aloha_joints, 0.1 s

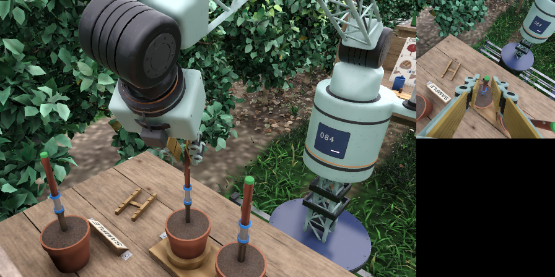R joints -4 57 53 -15 103 155, 882 -29 324, -51 -29 -81, -49 87 0, 28. Torso joints 164. Base. Camera 1275 388 698, -64 -58 -51, -68 73 2
[-0.066, 0.987, 0.922, -0.262, 1.796, 2.708, 0.16, 0.164, 0.000, 0.000, 0.000]

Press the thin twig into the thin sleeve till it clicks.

[-0.066, 0.987, 0.922, -0.262, 1.796, 2.708, 0.16, 0.164, 0.000, 0.000, 0.000]
